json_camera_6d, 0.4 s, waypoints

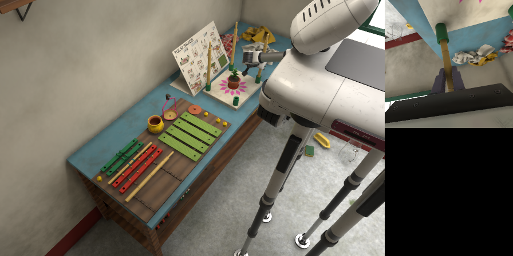R 405 -372 1658, 49 -4 87, -77 -49 41, 16. Base. Camera 1189, -1 -65 -76
{"arm": {"position": [0.405, -0.372, 1.658], "rotation": [-0.407, 0.874, 0.267, -0.770, -0.485, 0.415], "gripper": 0.016}, "base": [0.000, 0.000, 0.000]}

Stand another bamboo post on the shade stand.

{"arm": {"position": [0.405, -0.371, 1.659], "rotation": [-0.403, 0.876, 0.264, -0.775, -0.481, 0.409], "gripper": 0.044}, "base": [0.000, 0.000, -0.001]}
